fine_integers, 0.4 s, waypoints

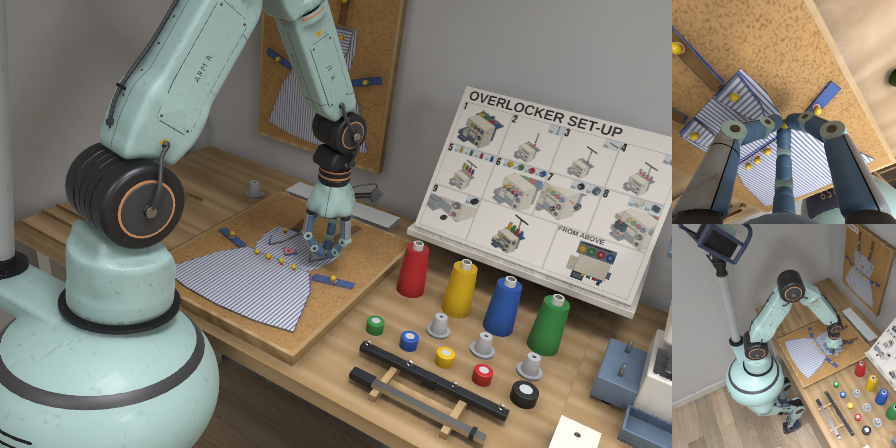R 358 -107 48, -1 0 -100, -95 -31 1, 5, tips 0 -10 146, 10 5 146, -9 5 146. Base. Camera -525 -574 668, 78 40 -49, 50 -86 9
35753,-10661,4770,25444,-18409,-127,544,0,-1045,14576,1002,536,14575,-903,504,14595,0,0,0

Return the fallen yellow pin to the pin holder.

36888,-10469,5039,28615,-12901,-125,0,0,-408,14215,56,99,14029,14,-48,14051,7,-1,0
